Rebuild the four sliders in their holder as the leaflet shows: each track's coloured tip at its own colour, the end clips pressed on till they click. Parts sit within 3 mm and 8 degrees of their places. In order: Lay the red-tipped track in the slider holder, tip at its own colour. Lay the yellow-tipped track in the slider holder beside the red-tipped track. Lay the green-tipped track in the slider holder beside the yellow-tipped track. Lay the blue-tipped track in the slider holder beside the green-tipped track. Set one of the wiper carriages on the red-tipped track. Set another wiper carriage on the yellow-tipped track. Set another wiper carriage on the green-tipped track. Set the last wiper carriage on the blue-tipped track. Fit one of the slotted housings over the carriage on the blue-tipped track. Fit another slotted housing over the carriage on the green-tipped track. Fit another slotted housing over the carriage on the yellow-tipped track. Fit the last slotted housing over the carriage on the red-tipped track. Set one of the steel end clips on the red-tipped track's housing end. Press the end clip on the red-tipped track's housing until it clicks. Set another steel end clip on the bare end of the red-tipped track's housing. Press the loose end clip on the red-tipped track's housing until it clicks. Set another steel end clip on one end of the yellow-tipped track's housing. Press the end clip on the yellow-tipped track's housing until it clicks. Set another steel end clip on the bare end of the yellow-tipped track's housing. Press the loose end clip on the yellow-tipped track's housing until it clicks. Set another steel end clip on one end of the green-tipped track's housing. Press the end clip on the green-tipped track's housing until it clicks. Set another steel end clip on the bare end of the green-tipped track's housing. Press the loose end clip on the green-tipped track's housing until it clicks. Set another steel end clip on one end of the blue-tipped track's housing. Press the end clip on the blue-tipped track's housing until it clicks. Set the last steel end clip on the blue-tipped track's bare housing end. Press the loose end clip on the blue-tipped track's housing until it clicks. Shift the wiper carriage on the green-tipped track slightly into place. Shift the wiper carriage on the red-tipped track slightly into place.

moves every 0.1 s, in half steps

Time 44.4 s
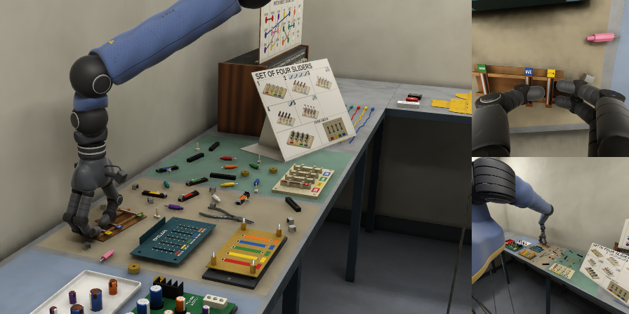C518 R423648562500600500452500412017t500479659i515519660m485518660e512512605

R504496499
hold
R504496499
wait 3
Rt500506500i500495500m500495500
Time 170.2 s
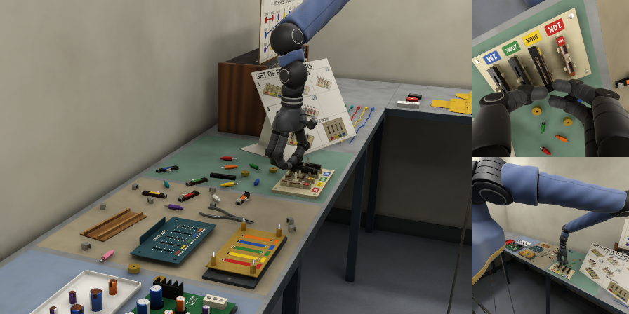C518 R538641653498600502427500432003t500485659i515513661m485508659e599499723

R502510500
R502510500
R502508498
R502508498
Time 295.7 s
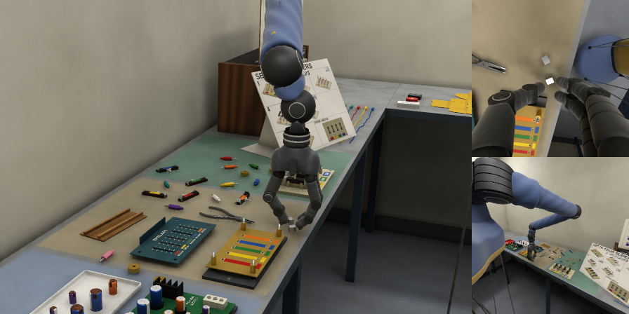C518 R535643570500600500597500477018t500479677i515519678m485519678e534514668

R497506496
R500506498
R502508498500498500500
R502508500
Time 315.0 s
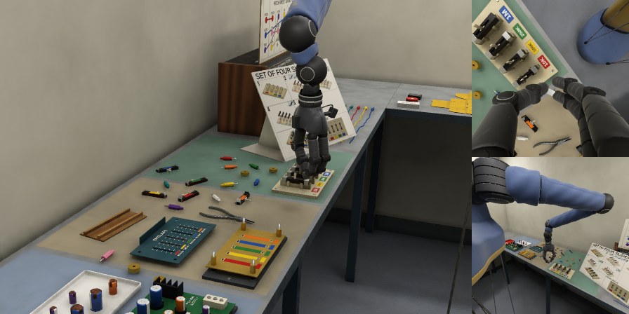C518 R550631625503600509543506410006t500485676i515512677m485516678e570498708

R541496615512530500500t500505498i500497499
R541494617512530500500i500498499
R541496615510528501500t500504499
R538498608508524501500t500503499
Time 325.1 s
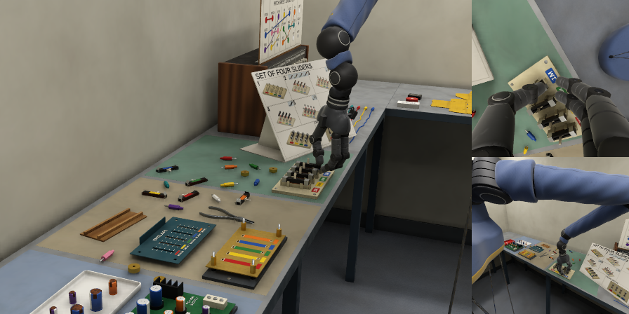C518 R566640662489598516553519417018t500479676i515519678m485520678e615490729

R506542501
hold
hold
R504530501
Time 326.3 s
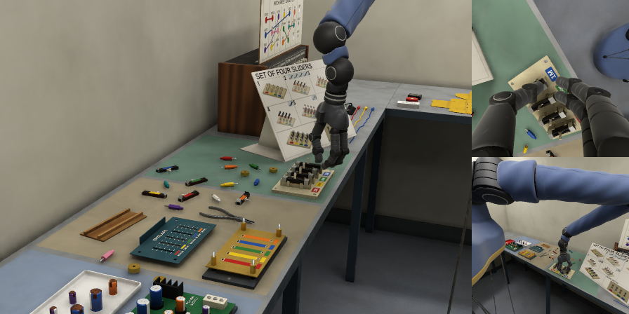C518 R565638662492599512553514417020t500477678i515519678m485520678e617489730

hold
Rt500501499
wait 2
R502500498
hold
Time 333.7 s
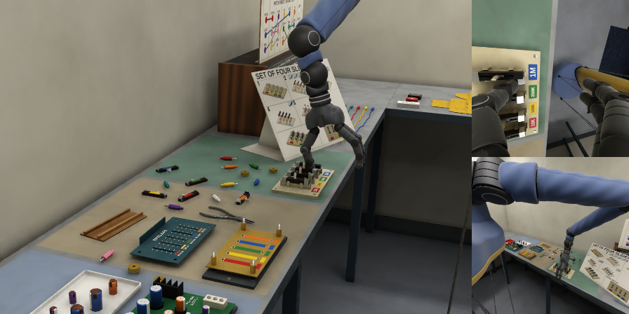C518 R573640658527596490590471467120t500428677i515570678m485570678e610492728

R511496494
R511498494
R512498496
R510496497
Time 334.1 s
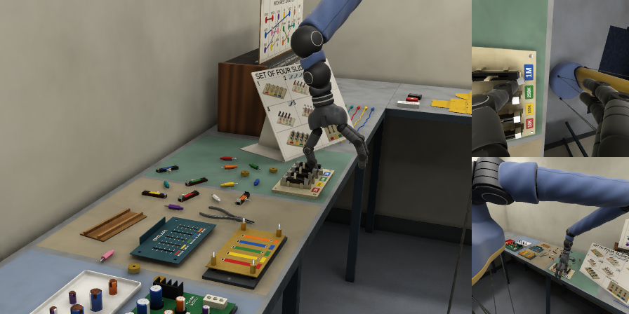C518 R575640657527596490590471467120t500428677i515570678m485570678e611492728

R510496499
R510498497
R512498496
R511496494
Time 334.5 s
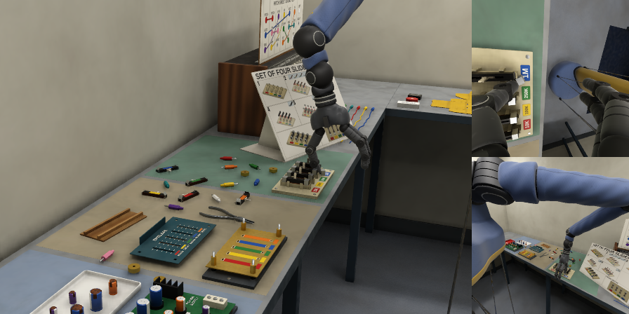C518 R576640657527596490590471467120t500428677i515570678m485570678e612491728

R511496494
R510498497
hold
hold
hold
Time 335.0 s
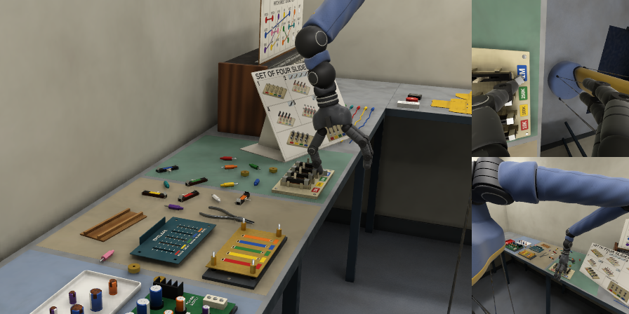C518 R578640656527596490590471467120t500428677i515570678m485570678e612491728

R502494498
R502490498
R500486498
R501486496
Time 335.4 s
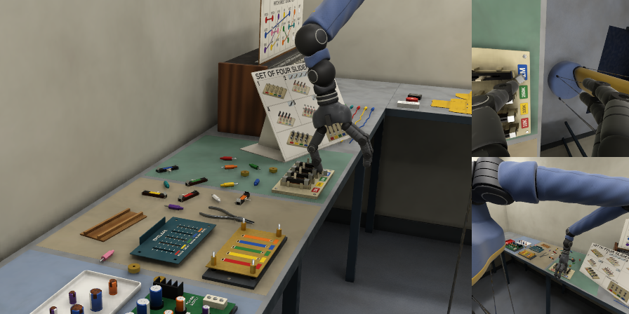C518 R577638656527596490590471467120t500428677i515570678m485570678e613491728

R503488493
R505488493
R507488493
R509492491
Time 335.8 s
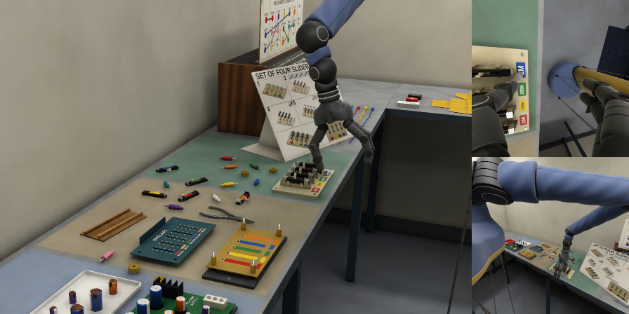C518 R578636655527596490590471467120t500428677i515570678m485570678e614490729

R509496491
R509496491
R508498489
R508500489
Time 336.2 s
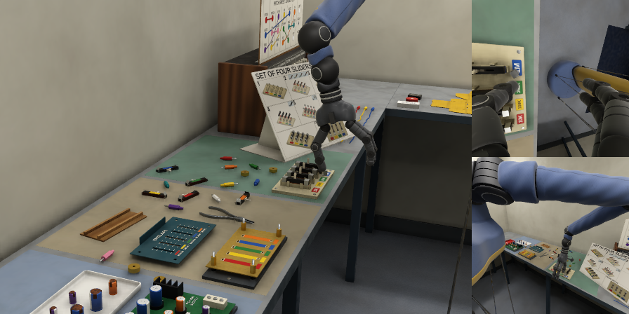C518 R579636653527596490590471467120t500428677i515570678m485570678e613490729

R508504489
R509504491
R505506493
R503508495
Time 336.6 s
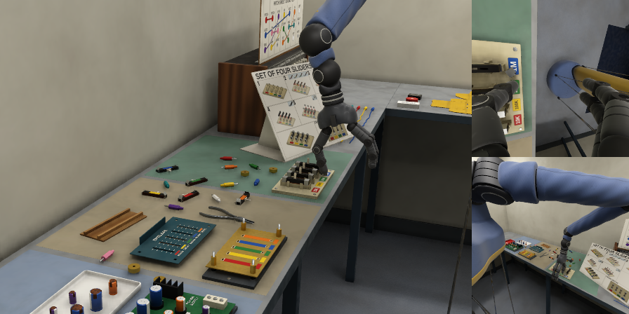C518 R580638652527596490590471467120t500428677i515570678m485570678e612491728

R502510498
R502508498
R502506500
R504502501
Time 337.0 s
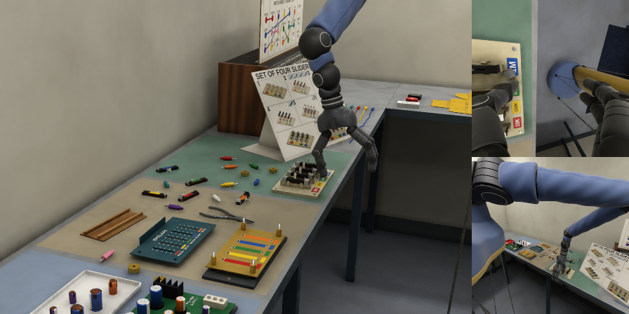C518 R580640652527596490590471467119t500428677i515570678m485570678e611492728

R505500503
R502498498
hold
hold
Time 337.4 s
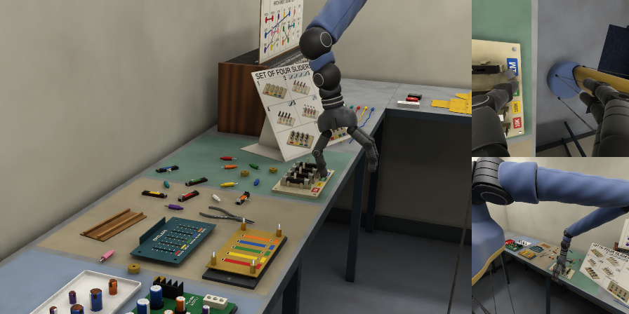C518 R580640652527596490590471467119t500428677i515570678m485570678e611492728

R502498498
hold
Rt500499500
R504500497502500502500
R506504497505500509500
R508506497506500515500
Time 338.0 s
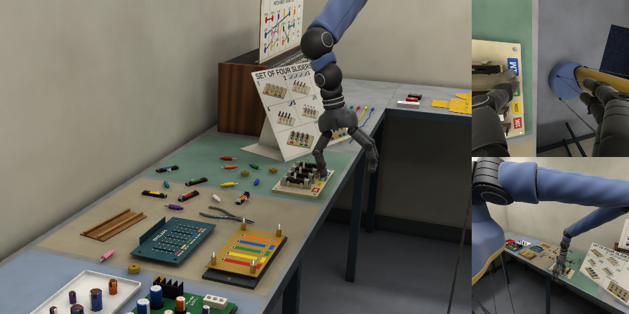C518 R580640652524597492591474466119t500428677i515570678m485570678e612492728

R510508497507500517500
R507508495505500518500
R505508495504500516500
R504508499504500514500
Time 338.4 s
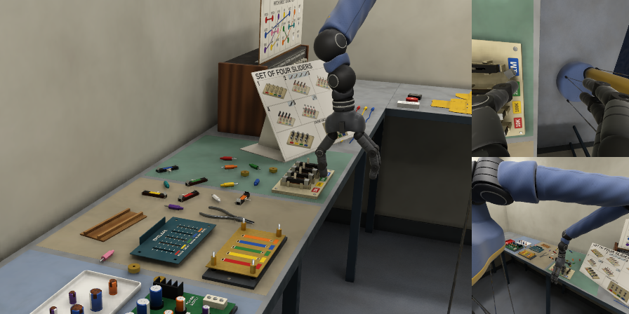C518 R581643652512599496593487466120t500428677i515570678m485570678e615491729

R504504499503500510500
R504502501
R505500503
R505498505
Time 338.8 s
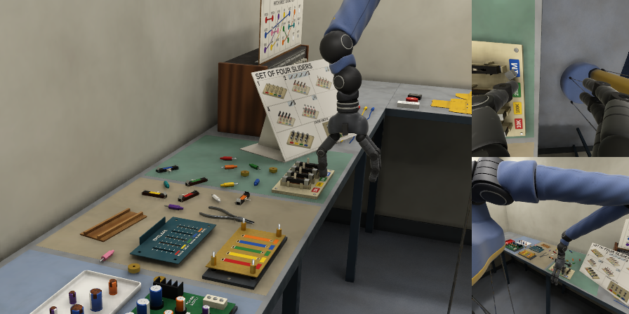C518 R582644652508600497594492466120t500427677i515570678m485570678e616490729

R505498507t500501500
R505498507
R505498507
R505498507
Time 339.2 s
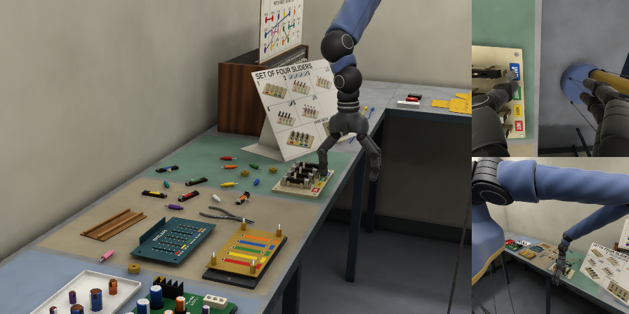C518 R582644654508600497594492466120t500428677i515570678m485570678e618489730

R505498507
R505498507
R505498505
R505498503
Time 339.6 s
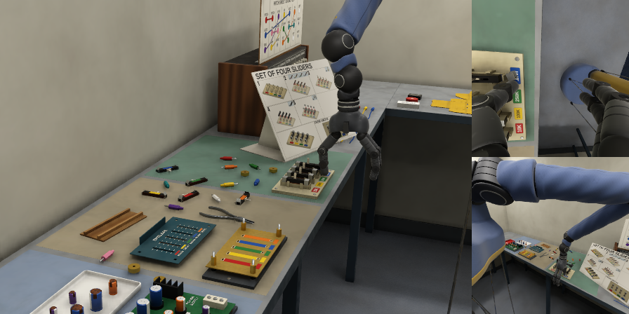C518 R583644656508600497593491466119t500428677i515570678m485570678e620488730

R504498501
R504498501
hold
hold
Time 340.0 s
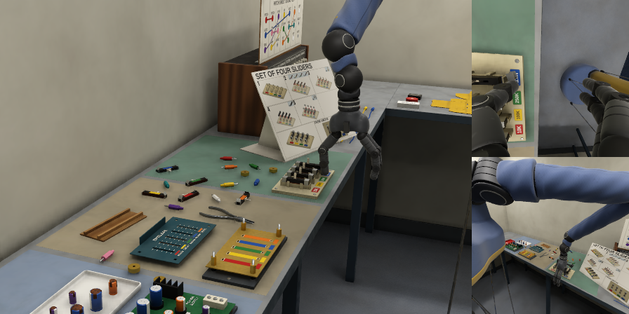C518 R583644657508600497593491466119t500428677i515570678m485570678e620488730

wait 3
R502494498
R501488496
R501480496499500494500
R500472500496500488500
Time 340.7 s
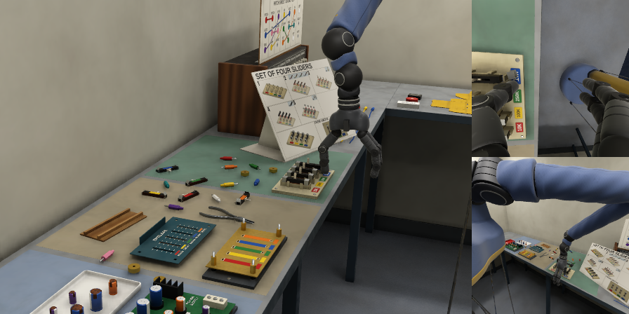C518 R583642656509599497593490466119t500428677i515570678m485570678e620488730

R497470507494500485500
R498470512493500483500
R503474520493500481500
R503480524495500482500
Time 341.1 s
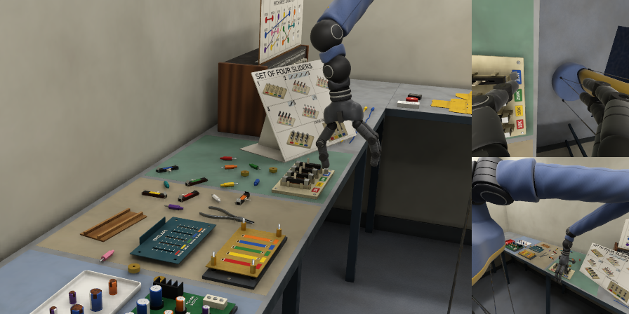C518 R583636659521597492591477466119t500428677i515570678m485570678e621486731

R503490522496500488500
R503496518499500492500
R504500512499500496500
R501502506
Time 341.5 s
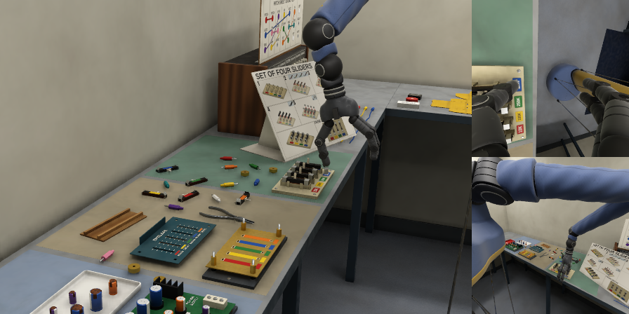C518 R583635663528596490590471467119t500428677i515570678m485570678e621486731

R502502502
R502502498
R502502498
hold
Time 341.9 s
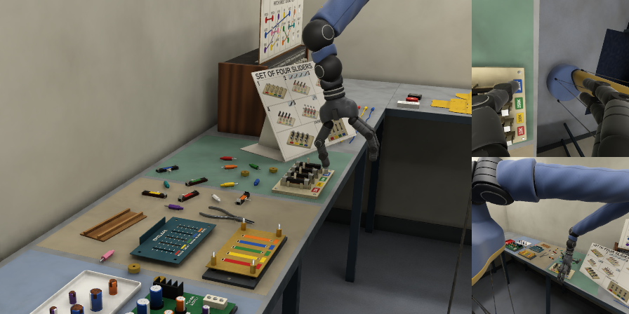C518 R583636663527596490590471467119t500428677i515570678m485570678e621486730

R504502497t500499500
hold
hold
hold
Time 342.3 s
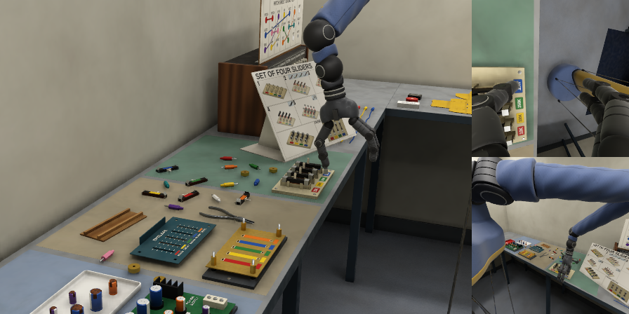C518 R583636663527596490590472467120t500428676i515570678m485570678e621486731

hold
hold
R504502501
R505502503
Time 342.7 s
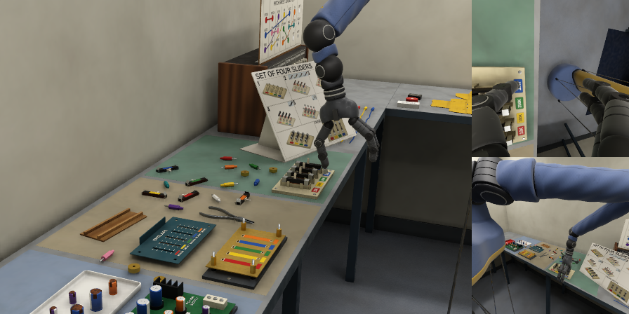C518 R583636664526596490590472467121t500427676i515570678m485570678e621486731

R505500505t500501501
R505502505
R505502505
R503498504
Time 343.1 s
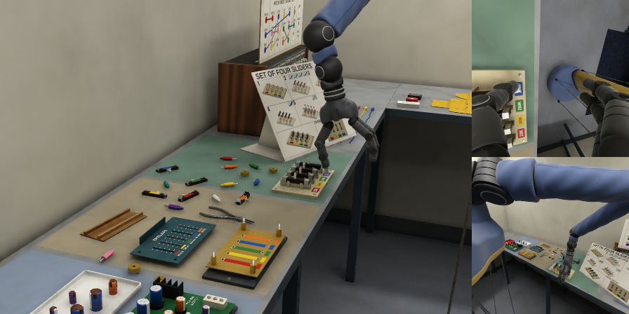C518 R583637665527596490590471467120t500428677i515570678m485570678e621486731

R503498504
R503498504t500500499
R505498505
R503498506
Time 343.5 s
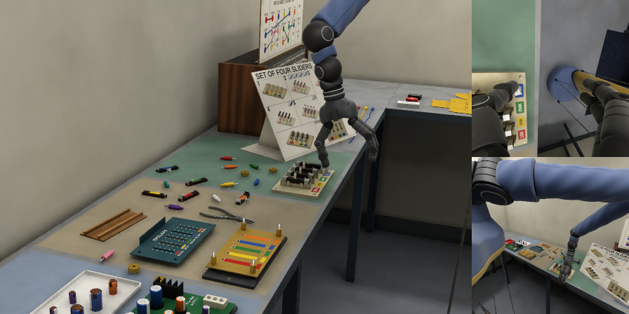C518 R584637666528596490590471467120t500428677i515570678m485570678e622486731

R503500504
R503500504
R503500504
R503498506
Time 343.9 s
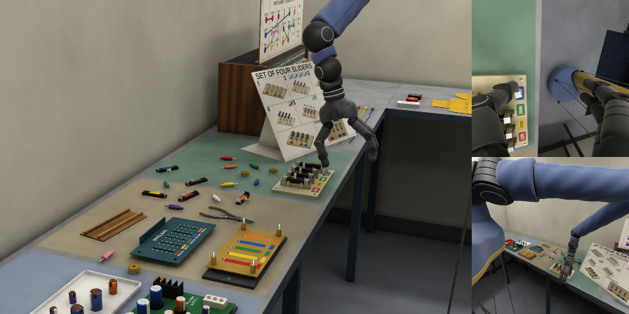C518 R584638667528596490590471467120t500428676i515570678m485570678e622486731

R505498505
R505498507
R503496508
R501490508
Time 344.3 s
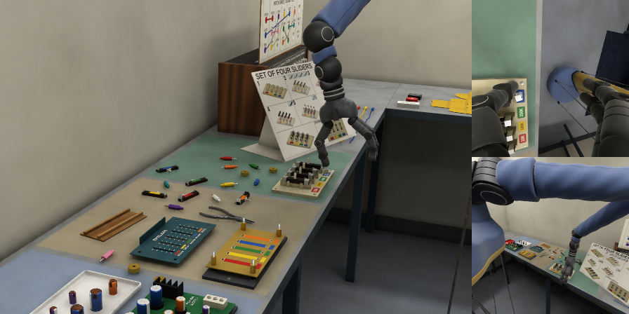C518 R584638669528596490590471467120t500428676i515570678m485570678e623485731

R503482504
R500474498
R490470489
R477470481
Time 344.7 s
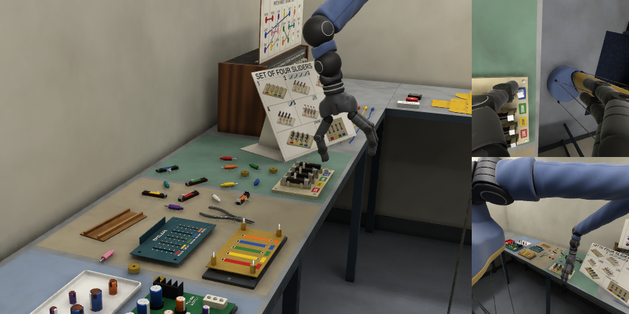C518 R583633669527596490590471467120t500428676i515570678m485570678e625483731

R464472477
R461476479
R476484487
hold
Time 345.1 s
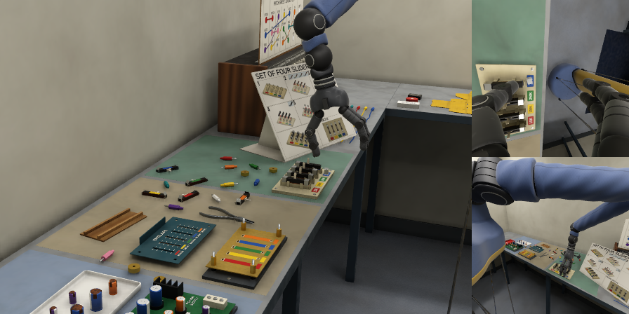C518 R576629666527596490590471467120t500428676i515570678m485570678e621485731

hold
hold
hold
R502498498
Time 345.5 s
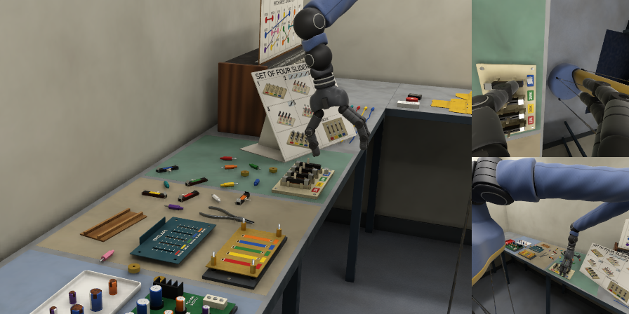C518 R576629666527596490590471467120t500428676i515570678m485570678e621485731

hold
hold
R510494488499500494500
R519492479496500488500
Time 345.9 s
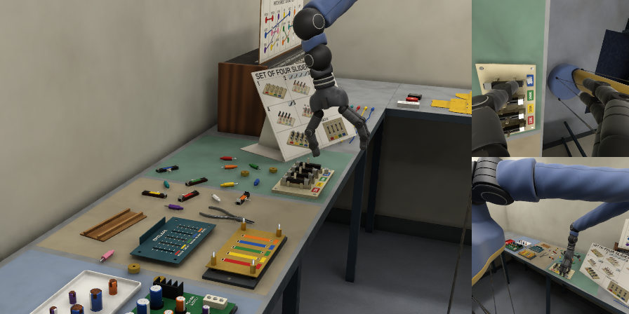C518 R577628665529595490589469467120t500428676i515570678m485570678e620486730

R522500471493500483500
R522512469493500481500
R518516471493500483500
R513512480496500488500
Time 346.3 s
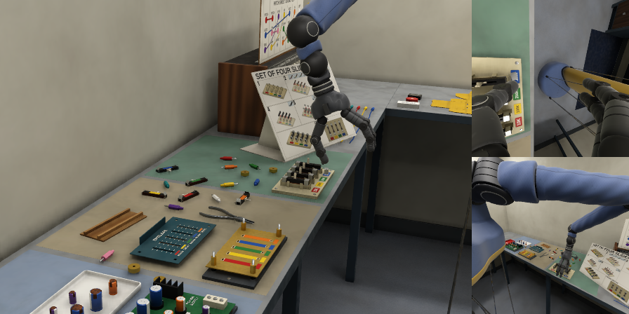C518 R581630659540590485585457469120t500428676i515570678m485570678e613490729

R508504489
R505500495500500498500
hold
hold
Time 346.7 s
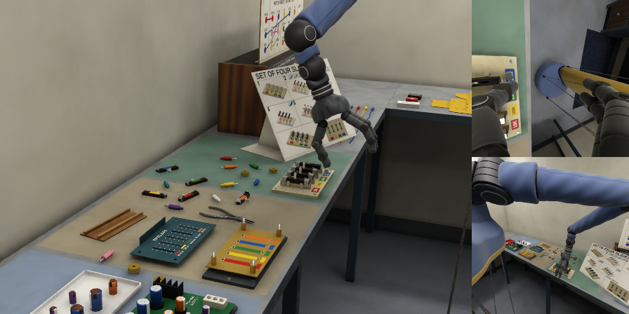C518 R582631658543589485583454469120t500428676i515570678m485570678e611491728

hold
hold
hold
R506502497503500510500
R509506495507500517500
